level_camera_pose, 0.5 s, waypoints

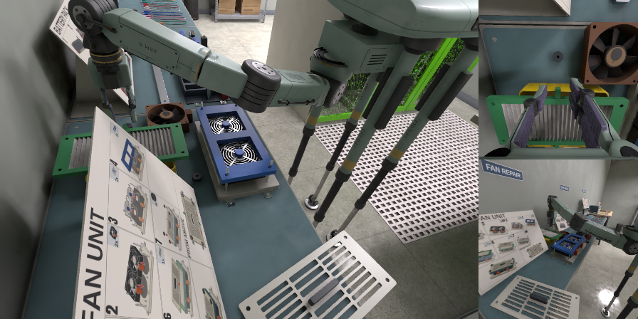R -279 421 575, 0 100 0, 95 0 32, 40. Base. Camera 513, 7 70 71, 100 -9 0
R430605394500600500595500532040 B500500500

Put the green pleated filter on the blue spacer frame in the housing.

R430606394500600500595500532027
